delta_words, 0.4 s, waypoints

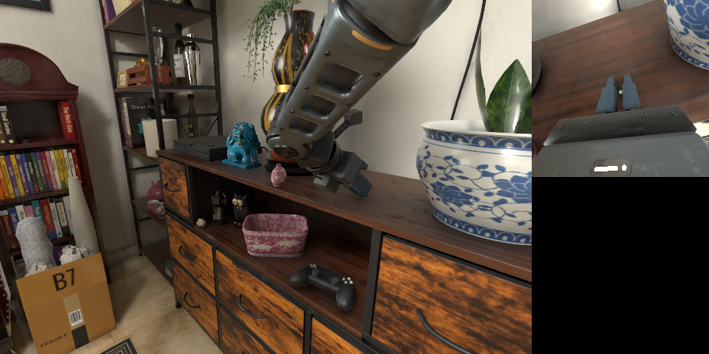R 192 176 534, 68 57 46, 56 0 -83, 15. Camera 450, 0 27 96, 100 1 0

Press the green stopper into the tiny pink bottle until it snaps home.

R left 128 up 69 away 51 tipnear 3 cw 8 tipleft 4 close 15
